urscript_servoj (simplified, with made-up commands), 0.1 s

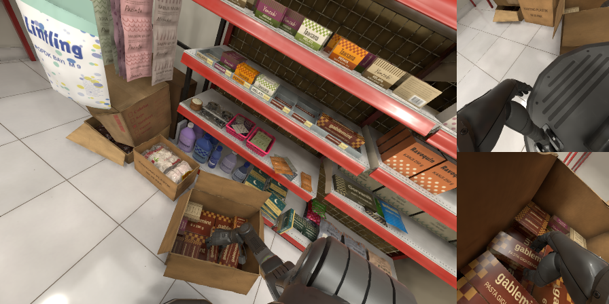R joints 9 19 22 49 81 -53 -113, 252 -401 132, -8 2 -100, 77 64 -5, 38, tips 15 22 124, 24 75 125, 7 75 125, -9 40 60, -21 40 54. L joints -26 14 -14 121 10 -47 2, 170 131 304, -35 -13 -93, -91 28 31, 96, tips 15 12 123, 21 -106 124, 4 -106 125, -13 -107 122, -28 -104 102. Torso joints 27. Base. Head -48 29. Camera 286 -69 1050, 30 -65 -70, -66 -67 34
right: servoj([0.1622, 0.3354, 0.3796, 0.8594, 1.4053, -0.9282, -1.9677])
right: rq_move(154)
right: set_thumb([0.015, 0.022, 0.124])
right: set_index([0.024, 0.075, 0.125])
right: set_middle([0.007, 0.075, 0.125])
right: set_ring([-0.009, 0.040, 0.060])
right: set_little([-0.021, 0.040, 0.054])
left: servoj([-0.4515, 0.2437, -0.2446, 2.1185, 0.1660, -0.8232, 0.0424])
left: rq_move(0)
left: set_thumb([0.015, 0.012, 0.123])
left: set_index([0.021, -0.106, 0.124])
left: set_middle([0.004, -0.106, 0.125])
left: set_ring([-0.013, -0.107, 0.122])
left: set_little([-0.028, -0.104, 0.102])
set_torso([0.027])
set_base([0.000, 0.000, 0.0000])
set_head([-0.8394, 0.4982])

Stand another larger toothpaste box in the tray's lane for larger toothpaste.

right: servoj([0.1156, 0.3416, 0.3772, 0.9591, 1.3884, -0.9382, -1.8925])
right: rq_move(193)
right: set_thumb([0.019, 0.063, 0.107])
right: set_index([0.022, 0.052, 0.119])
right: set_middle([0.006, 0.053, 0.118])
right: set_ring([-0.010, 0.041, 0.058])
right: set_little([-0.021, 0.040, 0.052])
